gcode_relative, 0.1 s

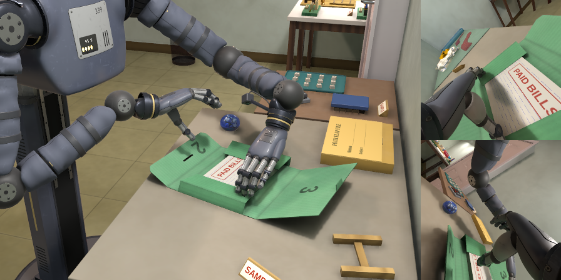R 342 128 874, 57 43 -70, 22 75 63, 88, tips 15 -4 125, 21 98 126, 4 99 125, -12 98 122, -28 96 106. L 527 76 774, 1 -6 -100, 6 100 -6, 96, tips 16 38 104, 21 -130 107, 5 -129 109, -13 -131 104, -31 -125 83. Base. Camera 925 -851 1392, -44 78 -45, 87 50 0

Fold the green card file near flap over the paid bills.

T1 G91 G1 X-15.7 Y-2.3 Z-9.3 A1.2 B1.9 C-2.0 S81.5
T1 M100 (thumb) 0.2 1.3 0.0
T1 M100 (ring) 0.0 1.0 0.1
T1 M100 (little) 0.2 -1.7 1.3
T2 M100 (middle) -0.6 -1.1 -1.3
